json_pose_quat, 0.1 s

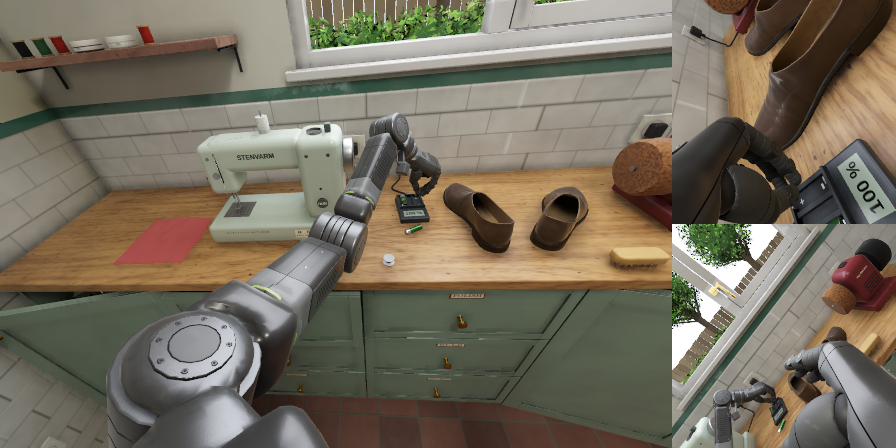R 453 -95 1166, -13 99 -5, 99 13 -5, 96, tips 15 -12 123, 21 106 124, 4 106 125, -13 107 122, -28 104 102. L 666 482 899, 15 23 -96, -80 60 2, 0, tips 15 -42 124, 24 -52 125, 7 -51 125, -10 -41 61, -21 -40 55. Camera 104 72 1318, 43 66 -61, 80 -60 -9
{"right": {"position": [0.453, -0.095, 1.166], "rotation": [0.530, -0.492, -0.532, -0.440], "gripper": 0.096, "thumb": [0.015, -0.012, 0.123], "index": [0.021, 0.106, 0.124], "middle": [0.004, 0.106, 0.125], "ring": [-0.013, 0.107, 0.122], "little": [-0.028, 0.104, 0.102]}, "left": {"position": [0.666, 0.482, 0.899], "rotation": [0.121, -0.442, 0.886, 0.069], "gripper": 0.000, "thumb": [0.015, -0.042, 0.124], "index": [0.024, -0.052, 0.125], "middle": [0.007, -0.051, 0.125], "ring": [-0.010, -0.041, 0.061], "little": [-0.021, -0.040, 0.055]}}

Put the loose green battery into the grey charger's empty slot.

{"right": {"rotation": [0.530, -0.492, -0.532, -0.441]}, "left": {"position": [0.669, 0.471, 0.912], "rotation": [0.121, -0.521, 0.844, 0.044], "gripper": 0.018, "thumb": [0.015, -0.029, 0.125], "index": [0.024, -0.065, 0.126], "middle": [0.007, -0.063, 0.125], "ring": [-0.010, -0.040, 0.066], "little": [-0.021, -0.040, 0.057]}}
